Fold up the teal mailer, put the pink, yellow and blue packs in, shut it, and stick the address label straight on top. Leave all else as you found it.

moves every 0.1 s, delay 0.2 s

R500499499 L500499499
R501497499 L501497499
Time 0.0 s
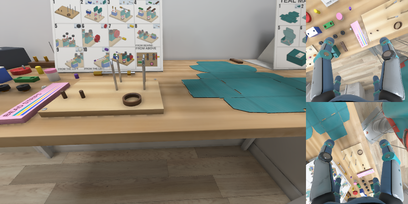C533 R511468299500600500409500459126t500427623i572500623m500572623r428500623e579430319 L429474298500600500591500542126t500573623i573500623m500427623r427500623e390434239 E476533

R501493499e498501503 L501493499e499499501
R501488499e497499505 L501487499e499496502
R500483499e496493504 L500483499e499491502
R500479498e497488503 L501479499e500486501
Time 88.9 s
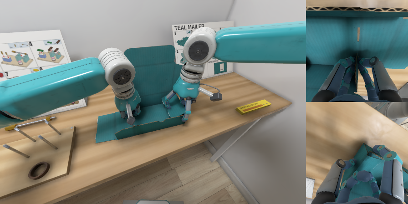C543 R530574323499600505400499498040t500490623i556500623m500543623r517500579e592506284 L481582322500598522453520414001t500508620i506500623m500493623r491500623e422530268 E501543

Rt500497500i493500500m500492501
Lt500495497i486501492m500513492r511501494
Rt500498499i490500500 Lt500496497i488501493m500511493r509501495
Rt500500499i489500500 Li488501493r509501495
Rt500503499i489500500 Lt500496498i488501493r509501495
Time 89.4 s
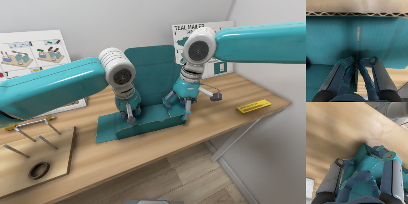C543 R530574323498600505400499498039t500486623i552500623m500538624r517500579e592506284 L481582322501598522453520414001t500508620i506500623m500493623r491500623e422530268 E501543

Rt500506499 Li488501493r509501495
Rt500508499i495500500
Li487501492m500512493r510501495
Rt500501500i506500500 Lt500494497i485501491m500513492r512501494
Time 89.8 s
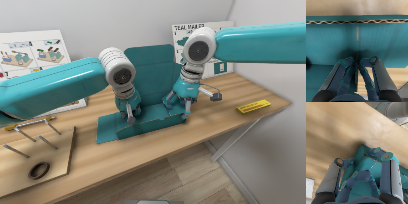C543 R530574323499600505400499498036t500488623i546500623m500537625r517500579e592506284 L481582322501598522453520414001t500508620i506500623m500493623r491500623e422530268 E501543

Rt500500499i510500499 Lt500493496i484501490m500515491r513501493
Rt500499498i512500499 Li483501489m500516490r514501492
Rt500500497i503500500 Li483501489r514501492
Rt500501497i501500500m500499499 Li483501489r514501492
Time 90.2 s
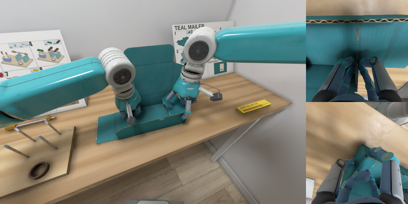C543 R530574323499600505400499498035t500487624i552500623m500536625r517500579e592506284 L481582322500598522453520414001t500508620i506500623m500494623r491500623e422530268 E501543

Rt500503498i494500500m500493501 Lt500496498i488501493m500511494r509501495
Rt500505499i491500500 Li488501493r509501495
Rt500508500i487500500 Li488501493r509501495
Rt500511499i486500500 L500499500i487501493r509501495
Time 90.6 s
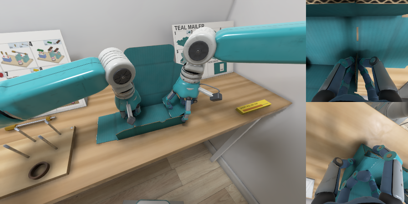C543 R530574323498600505400499498034t500487622i554500623m500534625r517500579e592506284 L481582322501598522453520414001t500508620i506500623m500493623r491500623e422530268 E501543

Rt500511498i488500500
Rt500508498i492500500
Rt500504498i497500500 Lt500494497i485501491m500514492r512501494
Lt500493496i483501489m500515490r513501492
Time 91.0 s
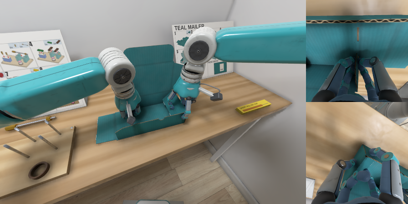C543 R531574323499600505400499498027t500491624i545500623m500531626r517500579e593506284 L481582322500598522453520414001t500508620i506500623m500493623r491500623e422530268 E501543

Li483501489m500516490r514501492
Li483501489r514501492
Li483501489r514501492
Li483501489r514501492
Rt500497499i502500500m500500499
Rt500495498i506500500m500492500
Rt500493498i509500500
Rt500496498i506500500
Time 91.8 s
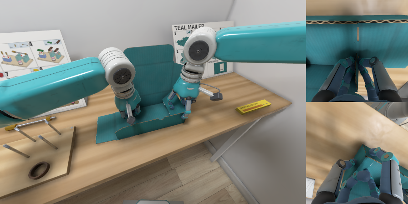C543 R530574323498600505400499498029t500488623i548500623m500530625r517500579e592506284 L481582322500598522453520414000t500508620i506500623m500494623r491500623e422530268 E501543

Rt500500499i499500500 Lt501496498i488501493m500511494r508501496
Rt500505500i496500500 Li488501493r508501496
Rt500509501i494500500 Li487501493r508501496
Rt500509501i492500500 Li487501492r508501495
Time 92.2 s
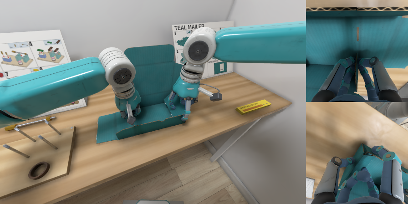C543 R530574323498600505400499498027t500484622i553500623m500524626r517500579e592506284 L481582322501598522453520414001t500508620i506500623m500493623r491500623e422530268 E501543

Rt500509500i490500500
Rt500509498i489500499
Rt500507497
Rt500505495i494500499 Lt501495497i486501492m500512493r510501495
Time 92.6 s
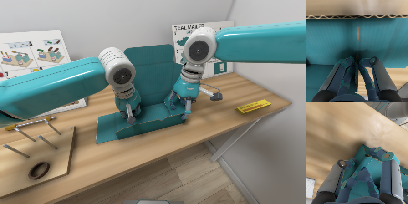C543 R531574323499600505400499498022t500490625i547500623m500525626r517500579e592506284 L481582322500598522453520414001t500508620i506500623m500493623r490500623e422530268 E501543

Lt501494496i485501491m500514492r512501494
Lt501492495i483501489m500516490r514501493
Rt500496500i505500500m500489497 Li483501489r514501492
Rt500494501i508500500m500493500 Li483501489r514501492
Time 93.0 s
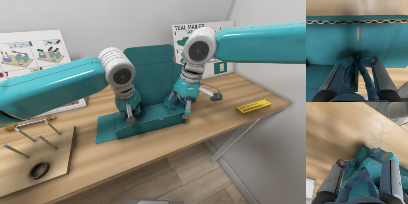C543 R531574323499600505400499498021t500491623i545500623m500525626r517500579e593506284 L481582322500598522453520414000t500508620i506500623m500494623r491500623e422530268 E501543

Rt500494501i510500500 Li483501489r513501492
Ri504500500 Lt501495497i486501492m500512493r510501495
Rt500502500i498500500 Lt501496498i487501493m500511494r508501496
Rt500504499i495500500 Li487501493r508501496
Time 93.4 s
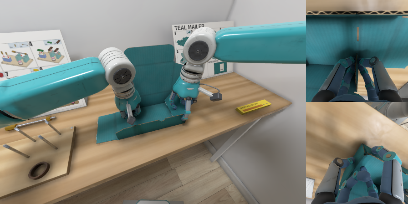C543 R530574323498600505400499498022t500484624i554500623m500519626r517500579e592506284 L481582322501598522453520414001t500508620i506500623m500494623r491500623e422530268 E501543

Rt500505499 Li487501492r508501495
Rt500507498i494500500 Li487501492r508501496
Rt500509498i492500500
Rt500510497i490500500
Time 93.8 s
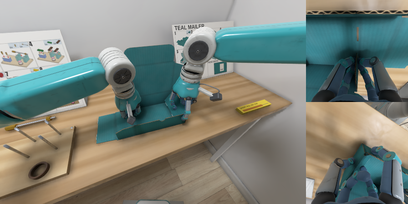C543 R530574323499600505400499498020t500487624i551500623m500520627r517500579e592506284 L481582322501598522453520414001t500508620i506500623m500493623r491500623e422530268 E501543

Rt500510496i491500500
Rt500507495 Lt501494496i486501491m500512492r510501494
Rt500505495i496500500 Lt501493496i484501490m500514491r512501494
Rt500497500i504500500m500502499 Lt501492495i482501488m500516489r514501492
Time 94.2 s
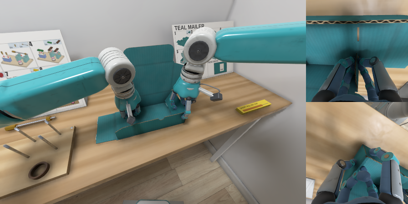C543 R531574323499600505400499498016t500491623i545500623m500520627r517500579e592506284 L481582322500598522453520414001t500508620i506500623m500494623r490500623e422530268 E501543

Rt500494501i507500500m500487495 Li482501489m500516490r513501493
Rt500493502i509500500 Lt501492495i482501489r513501492
Ri504500500 Lt501495497i487501492m500511493r508501495
Rt500502501i499500500 Li487501492r507501496
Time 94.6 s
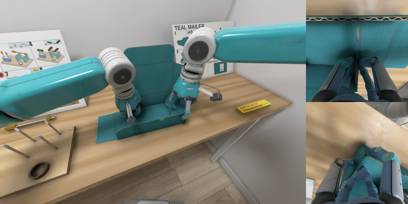C543 R530574323498600505400498498017t500484624i551500623m500515625r517500579e592506284 L481582322501598522453520414000t500508620i506500623m500494623r491500623e422530268 E501543

Rt500508499i496500500 Lt501496498i487501493m500511494r507501497
Rt500512497 Li487501493r507501497
hold
Lt501495497i487501492r508501496
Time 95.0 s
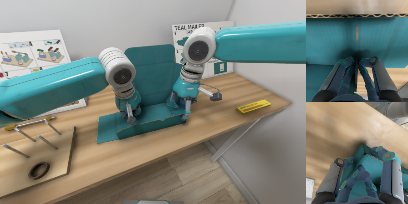C543 R530574323499600505400499498011t500487625i551500623m500512624r517500579e592506284 L481582322501598522453520414001t500508620i506500623m500493623r491500623e422530268 E501543

Rt500500498i497500500
Rt500500497i496500500
Rt500499496i494500500
Rt500502495i494500500
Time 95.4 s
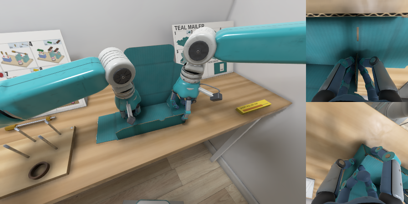C543 R530574323498600505400499498012t500487624i550500623m500512624r517500579e592506284 L481582322501598522453520414001t500508620i506500623m500493623r491500623e422530268 E501543

Rt500504497i494500500
Rt500506499
R500499499
R500499498
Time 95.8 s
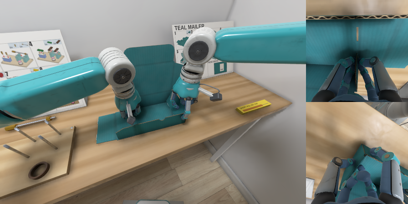C543 R530574323499600505400499498011t500487621i548500623m500511624r517500579e592506284 L481582322501598522453520414001t500508620i506500623m500493623r491500623e422530268 E501543

R499499498t500501502i502500500
Rt500502503i503500500
Rt500504502i504500499
Ri502500500 Lt501495497i487501492m500511493r508501496
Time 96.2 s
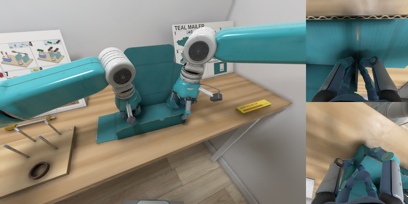C543 R530574322499600505400499498011t500487624i549500623m500511624r517500579e592506284 L481582322501598522453520414001t500508620i506500623m500493623r491500623e422530268 E501543

Rt500507497m500488493 Lt501495497i487501492r507501496
Rt500507494i499500500 L500499499t501495497i487501492r507501496
Rt500502496 Lt501495497i487501492r507501496
R500499499t500501496 Li487501492r507501496
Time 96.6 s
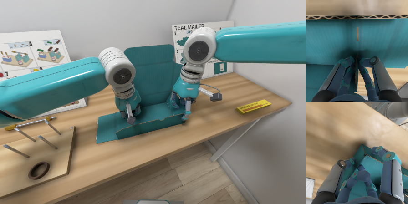C543 R530574322499600505400499498009t500487625i551500623m500510623r517500579e592506284 L481582322501598522453520414001t500508620i506500623m500493623r491500623e422530268 E501543

Rt500503494 Li487501492r507501496
Rt500507493 Lt501495498i487501493m500511494r507501497
Rt500511494 Lt501495498i487501493r507501497
Li487501493r507501497
